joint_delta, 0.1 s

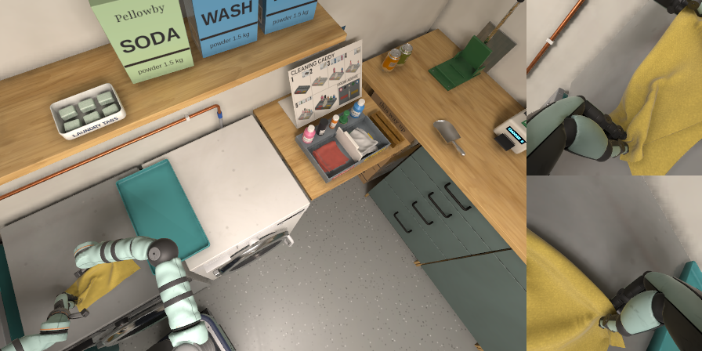R joints 97 40 -93 80 105 -83 90, 564 -104 27, -39 -8 -92, 92 -9 -38, 0, tips 13 32 105, 19 41 105, 3 41 105. L joints 104 46 -111 115 64 -74 135, 504 94 14, 3 0 -100, -100 -5 -3, 0, tips 11 -32 105, 20 -41 105, 4 -39 105. Torso joints 223. Base. Camera 116 -453 1234, 28 -27 -92, -60 -80 4

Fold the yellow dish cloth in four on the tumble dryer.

R500500500500500500500500t501513496i498491496m500497498 L499500499506498494508527t501517500i499480501m499474503 B500500500
